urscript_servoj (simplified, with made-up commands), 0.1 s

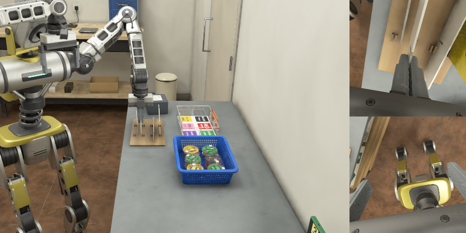R joints 140 11 -89 92 -40 97 -95, 278 22 419, 0 0 -100, 0 -100 0, 110. L joints -2 128 -34 133 -80 40 -9, 249 399 96, 0 1 -100, 58 81 0, 1. Torso joints 447. Base. Camera 1459 -545 805, -66 63 -41, 68 73 4
right: servoj([2.4446, 0.1928, -1.5606, 1.6132, -0.7018, 1.6916, -1.6599])
right: rq_move(0)
left: servoj([-0.0420, 2.2317, -0.6014, 2.3229, -1.3907, 0.6938, -0.1497])
left: rq_move(252)
set_torso([0.447])
set_base([0.000, 0.000, 0.0000])

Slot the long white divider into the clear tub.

right: servoj([2.4453, 0.1950, -1.5600, 1.6161, -0.7013, 1.6910, -1.6588])
left: servoj([0.0056, 2.2566, -0.6029, 2.3305, -1.3360, 0.7235, -0.1875])
left: rq_move(254)
set_base([0.000, 0.000, -0.0001])
